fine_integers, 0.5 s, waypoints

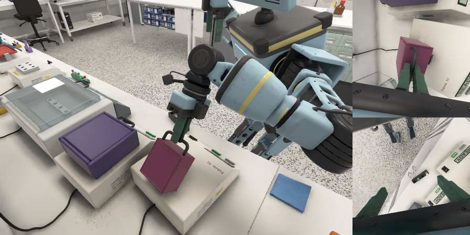R 295 48 391, 0 0 -100, 0 100 0, 110. L 475 411 236, 39 29 -88, -70 -53 -48, 9. Camera 513 783 612, -8 -77 -63, -99 12 -2
29530,4814,39126,1,-31404,-13,11000,47479,41126,23632,-23995,11875,-3140,871

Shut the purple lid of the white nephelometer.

29514,4845,39151,2,-31415,-8,11000,42063,37278,17619,-23439,11607,-3339,634
